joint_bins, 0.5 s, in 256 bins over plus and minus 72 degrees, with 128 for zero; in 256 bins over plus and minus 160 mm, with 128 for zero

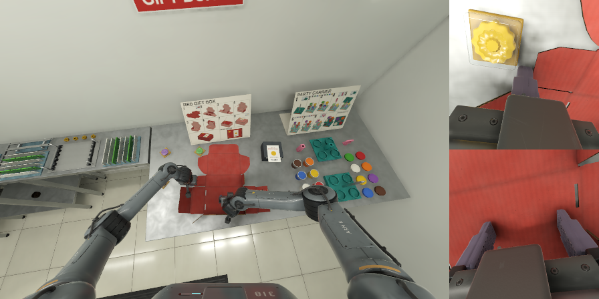R joints 43 16 -107 84 -35 -56 137, 323 -32 878, 31 0 -95, 0 -100 0, 93. L joints 23 26 -49 69 -58 -49 95, 406 202 872, 0 0 -100, 1 -100 0, 0. Torso joints 696. Base. Head 0 66. Camera 220 0 1806, 41 0 -91, 0 -100 0

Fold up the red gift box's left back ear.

128 128 128 128 128 128 128 255 128 126 128 128 127 126 129 0 128 128 128 128 128 128
